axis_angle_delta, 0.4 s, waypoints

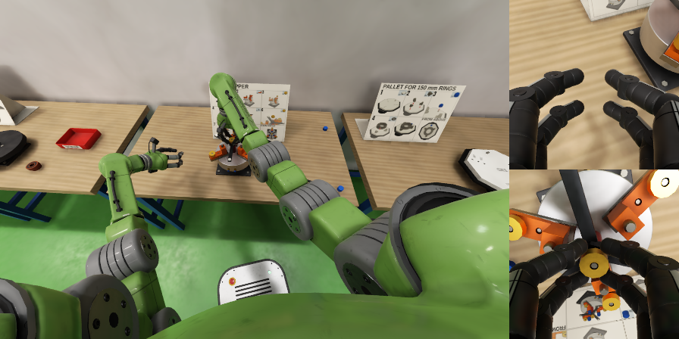R 661 -24 173, 0 0 -100, 49 87 0, 11, tips 19 -13 147, 18 14 147, -18 13 147, -18 -14 147. L 641 230 141, 61 -46 -64, -60 -80 0, 19, tips 18 18 147, 18 -18 147, -18 -18 147, -18 18 146. Base. Camera 104 -13 741, 55 -12 -83, -21 -98 0

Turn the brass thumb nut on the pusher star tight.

right position: 0.0 -0.1 0.0; rotation: 0.29 0.19 0.94 0.4; gripper: 0.0; thumb: 0.0 1.2 -0.5; index: 0.0 -1.6 -0.8; middle: 0.0 -1.8 -0.8; ring: 0.0 1.7 -0.7
left position: 0.0 0.0 0.0; rotation: 1.00 -0.05 -0.04 0.1; gripper: 2.0; index: 0.0 0.0 0.0; middle: 0.0 0.0 0.0; ring: 0.0 0.0 0.0
base: 0.0 0.0 0.0
